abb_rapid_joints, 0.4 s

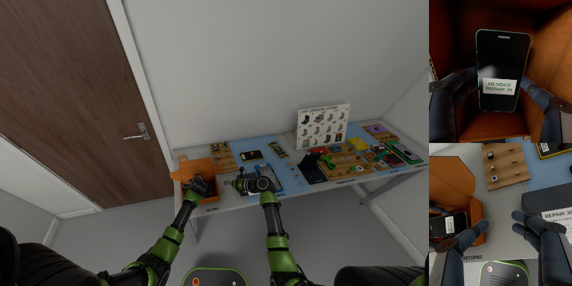R joints -1 -2 97 56 -73 65, 563 -92 131, 55 23 -80, 16 -97 -17, 36, tips 0 -27 146, 12 26 146, -12 26 146. L joints -19 3 85 -28 -49 -138, 553 103 43, 12 0 -99, 97 20 12, 63, tips 0 39 145, 12 -41 146, -12 -41 146. Torso joints 740. Base. Camera 110 2 943, 68 2 -74, 3 -100 0
T_ROB_R: MoveAbsJ [-1.3,-1.7,97.0,56.1,-73.2,65.2], vmax, fine, tool0;
T_ROB_R: g_MoveTo 35.6;
T_ROB_R: Set_thumb [0.0,-27.0,145.6];
T_ROB_R: Set_index [11.5,25.6,146.0];
T_ROB_R: Set_middle [-11.5,25.7,146.3];
T_ROB_L: MoveAbsJ [-19.1,3.1,84.8,-28.2,-48.5,-137.5], vmax, fine, tool0;
T_ROB_L: g_MoveTo 62.5;
T_ROB_L: Set_thumb [0.0,39.0,145.3];
T_ROB_L: Set_index [11.5,-40.8,145.7];
T_ROB_L: Set_middle [-11.5,-40.5,146.3];
Set_torso [739.6];
Set_base [0.0,0.0,0.0];

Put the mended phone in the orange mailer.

T_ROB_R: MoveAbsJ [-7.8,-2.0,94.3,56.7,-71.0,63.0], vmax, fine, tool0;
T_ROB_R: Set_thumb [0.0,-27.4,145.6];
T_ROB_R: Set_index [11.5,25.9,146.2];
T_ROB_R: Set_middle [-11.5,25.6,145.9];
T_ROB_L: MoveAbsJ [-19.2,3.0,84.0,-29.0,-47.4,-136.4], vmax, fine, tool0;
T_ROB_L: g_MoveTo 66.7;
T_ROB_L: Set_thumb [0.0,41.7,145.1];
T_ROB_L: Set_index [11.5,-43.0,145.5];
T_ROB_L: Set_middle [-11.5,-43.3,146.1];
Set_base [0.1,-0.1,0.0];
